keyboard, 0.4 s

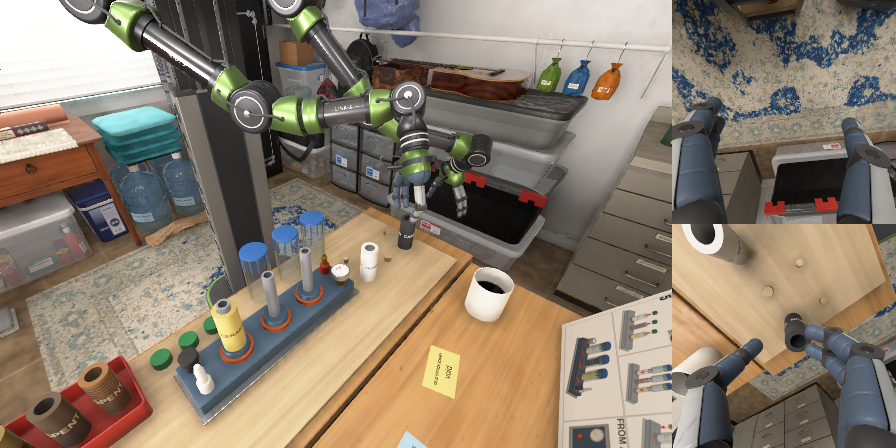R 167 403 610, -1 100 0, -22 0 97, 47, tips 0 -32 145, 12 31 146, -12 31 147. L 389 593 941, 0 100 0, -55 0 84, 126, tips 0 75 145, 12 -74 147, -12 -74 147. Base. Camera 1383, 0 59 81, 100 1 0

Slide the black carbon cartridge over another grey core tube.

R> d7 f7 w7
